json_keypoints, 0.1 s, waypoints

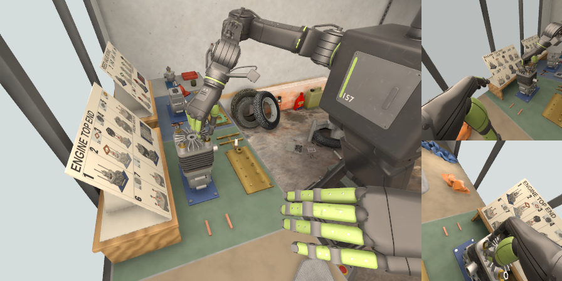R 502 -118 263, 1 0 -100, 86 50 1, 11, tips 15 29 124, 15 65 126, 6 44 72, -10 40 64, -22 40 57. L 410 231 358, 4 -51 -86, -88 38 -27, 96, tips 7 30 114, 22 -117 119, 4 -118 124, -14 -119 117, -38 -123 85. Base. Camera 610 320 623, -20 -73 -65, -95 30 -4
{"right": {"points": [500.9, -119.0, 383.3, 489.1, -126.2, 263.1, 515.5, -110.8, 263.5], "thumb": [15.3, 28.8, 124.4], "index": [15.1, 65.0, 125.8], "middle": [6.5, 43.6, 71.9], "ring": [-10.1, 40.3, 63.9], "little": [-21.7, 40.1, 56.8]}, "left": {"points": [405.5, 291.8, 461.8, 359.0, 253.2, 343.0, 461.6, 208.7, 373.9], "thumb": [7.5, 29.9, 113.7], "index": [22.4, -117.0, 119.2], "middle": [4.2, -118.5, 123.6], "ring": [-13.7, -119.5, 116.7], "little": [-37.8, -123.2, 84.9]}, "base": [0.0, 0.0, 0.000]}

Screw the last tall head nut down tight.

{"right": {"points": [503.2, -118.2, 384.8, 489.0, -125.8, 264.9, 515.0, -110.5, 264.7], "thumb": [15.2, 28.9, 124.4], "index": [15.1, 64.5, 125.9], "middle": [6.5, 43.6, 73.9], "ring": [-10.2, 40.0, 65.5], "little": [-21.9, 40.3, 57.8]}, "left": {"points": [405.8, 291.3, 462.1, 359.1, 253.3, 343.2, 462.2, 209.5, 373.3], "thumb": [8.0, 29.7, 114.1], "index": [22.2, -117.4, 118.9], "ring": [-13.9, -119.9, 116.1], "little": [-37.5, -123.8, 85.0]}, "base": [-0.1, 0.1, 0.000]}
